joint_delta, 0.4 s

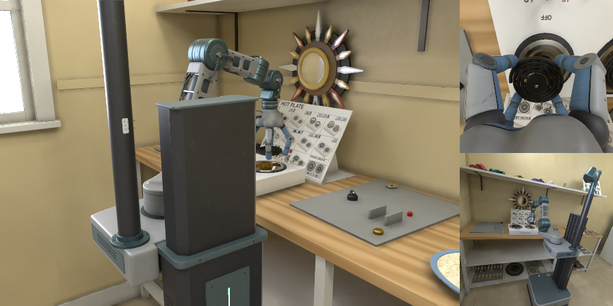R joints 47 38 15 101 1 64 -41, 208 -493 129, -1 0 -100, 71 -70 -1, 96, tips 0 -58 157, 58 0 158, 0 57 157, -57 0 157. Torso joints 587. Base. Camera -911 479 505, 79 -56 -25, -58 -81 -2

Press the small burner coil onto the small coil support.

R484496517509494472524485t500513499i482500498m500482498r517500498 B500500500
